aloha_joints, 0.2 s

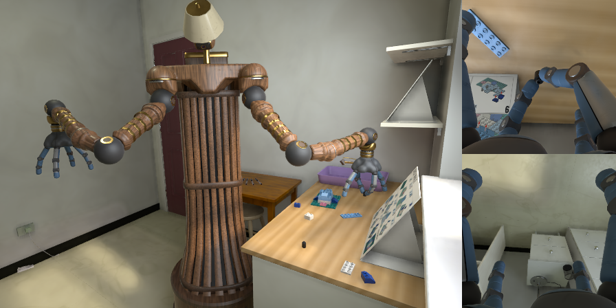R joints 17 65 75 123 -75 -115 -144, 230 -700 287, 0 0 -100, 98 17 0, 195, tips 0 -110 179, 109 0 179, 0 109 179, -109 0 179. L joints 13 57 89 104 -57 -98 -106, 314 758 101, 1 1 -100, -99 -12 -1, 9, tips 0 14 178, 116 0 176, 0 -14 178, -116 0 177. Torso joints 369. Base. Camera 1487 -11 566, -98 8 -20, 9 100 -4
[0.219, 1.000, 1.546, 1.810, -1.002, -1.713, -1.854, 0.05, 0.000, 0.014, 0.178, 0.116, 0.000, 0.176, 0.000, -0.014, 0.178, -0.116, 0.000, 0.177, 0.300, 1.126, 1.316, 2.154, -1.305, -2.013, -2.509, 1.00, 0.000, -0.110, 0.179, 0.109, 0.000, 0.179, 0.000, 0.109, 0.179, -0.109, 0.000, 0.179, 0.369, 0.000, 0.000, 0.000]

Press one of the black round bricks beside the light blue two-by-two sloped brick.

[0.125, 0.982, 1.629, 1.992, -1.001, -1.758, -1.984, 0.00, 0.000, -0.007, 0.163, 0.116, 0.000, 0.176, 0.000, 0.016, 0.156, -0.116, 0.000, 0.177, 0.300, 1.126, 1.317, 2.152, -1.305, -2.013, -2.508, 1.00, 0.000, -0.110, 0.179, 0.109, 0.000, 0.179, 0.000, 0.109, 0.179, -0.109, 0.000, 0.179, 0.369, 0.000, 0.000, 0.000]
